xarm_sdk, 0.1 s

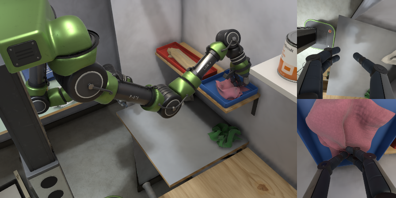R 743 -202 1230, 26 17 -95, -11 98 14, 0, tips 0 -4 147, 12 6 148, -12 5 147. L 377 193 1022, 5 0 -100, 99 15 5, 32, tips 0 25 145, 12 -23 146, -12 -24 147. Base. Camera -50 -884 1997, 35 68 -64, 86 -50 -7
right.set_servo_cartesian([743.2, -201.5, 1229.5, 171.5, 16.0, -176.0])
right.set_gripper_position(0)
right.move_thumb(0.0, -4.3, 146.5)
right.move_index(11.5, 6.5, 147.7)
right.move_middle(-11.5, 5.2, 147.2)
left.set_servo_cartesian([377.1, 192.9, 1022.5, 177.2, 0.3, 98.4])
left.set_gripper_position(215)
left.move_thumb(0.0, 25.2, 145.1)
left.move_index(11.5, -23.5, 146.4)
left.move_middle(-11.5, -24.0, 146.5)
base.move(0.0, 0.0, 0.0)

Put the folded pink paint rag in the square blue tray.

right.set_servo_cartesian([743.3, -201.6, 1229.3, 171.5, 16.0, -176.0])
right.move_thumb(0.0, 19.7, 132.5)
right.move_index(11.5, -12.5, 137.7)
right.move_middle(-11.5, -11.9, 138.2)
left.set_servo_cartesian([377.2, 193.0, 1022.4, 177.3, 0.3, 98.3])
left.set_gripper_position(217)
left.move_thumb(0.0, 25.4, 145.2)
left.move_middle(-11.5, -24.2, 146.7)
base.move(0.1, -0.1, 0.0)
